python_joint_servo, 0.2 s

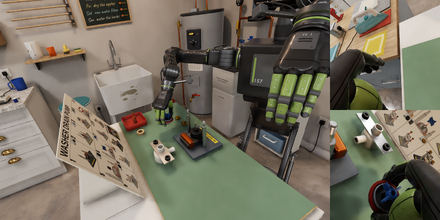R joints 103 84 -104 124 68 -58 41, 434 -330 69, 0 2 -100, 99 11 1, 42, tips 15 17 124, 24 77 125, 6 72 124, -10 41 57, -22 41 52. L joints 101 24 -59 90 65 -108 55, 526 94 304, 0 0 -100, -100 0 0, 96, tips 15 12 123, 21 -106 124, 4 -106 125, -13 -107 122, -28 -104 102. Torso joints 404. Base. Camera 911 131 496, -62 -61 -49, -64 76 -12
right.servo_j([1.803, 1.462, -1.807, 2.169, 1.191, -1.017, 0.711])
right.gripper.move(0.042)
right.move_thumb(0.015, 0.017, 0.124)
right.move_index(0.024, 0.077, 0.125)
right.move_middle(0.006, 0.072, 0.124)
right.move_ring(-0.010, 0.041, 0.057)
right.move_little(-0.022, 0.041, 0.052)
left.servo_j([1.762, 0.413, -1.026, 1.563, 1.131, -1.889, 0.964])
left.gripper.move(0.096)
left.move_thumb(0.015, 0.012, 0.123)
left.move_index(0.021, -0.106, 0.124)
left.move_middle(0.004, -0.106, 0.125)
left.move_ring(-0.013, -0.107, 0.122)
left.move_little(-0.028, -0.104, 0.102)
torso.move(0.404)
base.move(0.000, 0.000, 0.000)

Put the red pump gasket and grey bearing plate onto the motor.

right.servo_j([1.983, 1.430, -1.841, 2.152, 1.327, -1.125, 0.681])
right.gripper.move(0.028)
right.move_thumb(0.016, 0.024, 0.123)
right.move_index(0.023, 0.071, 0.124)
right.move_middle(0.006, 0.071, 0.124)
right.move_ring(-0.010, 0.042, 0.057)
right.move_little(-0.021, 0.041, 0.052)
